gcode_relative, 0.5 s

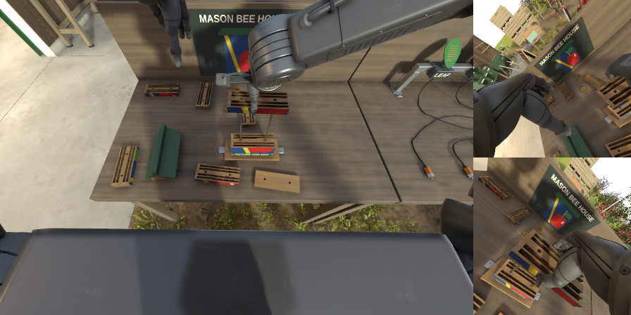R 455 -37 246, 0 0 -100, 100 1 0, 52, tips 14 6 105, 17 70 105, 3 71 105, -10 70 102, -23 70 92. L 455 107 381, 0 0 -100, -100 2 0, 73, tips 13 4 105, 18 -82 106, 4 -82 106, -11 -82 102, -23 -82 89. Base. Camera 118 1 565, 47 0 -88, 1 -100 0

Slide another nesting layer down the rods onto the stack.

T1 G91 G1 X1.2 Y-2.0 Z-11.8 A0.0 B0.1 C1.2 S37.6
T1 M100 (thumb) -1.5 0.2 0.9
T2 G91 G1 X0.0 Y0.0 Z0.0 A0.0 B0.0 C0.0 S73.4
